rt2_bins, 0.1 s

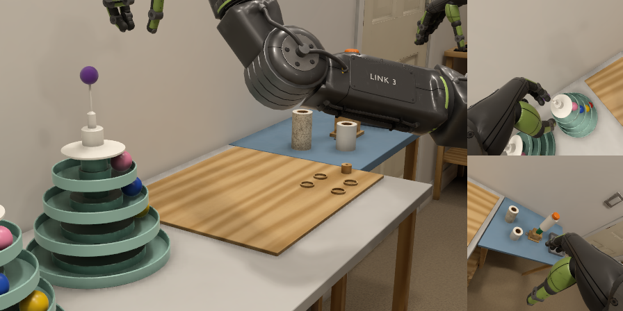R 478 -316 294, 0 0 -100, 100 0 0, 96, tips 15 -12 123, 21 106 124, 4 106 125, -13 107 122, -28 104 102. L 452 543 408, 0 -1 -100, -95 -30 1, 35, tips 15 -22 124, 24 -72 125, 6 -72 125, -10 -40 66, -22 -39 59. Base. Camera -483 1141 543, 73 -62 -30, -65 -76 1

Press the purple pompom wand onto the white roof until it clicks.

0 128 128 128 128 128 128 0 128 128 128 128 128 128 128 128 128 128 128 128 128 128 128 131 130 127 128 128 128 183 128 126 128 128 130 128 128 130 128 128 128 128 128 128 128 128 128 128
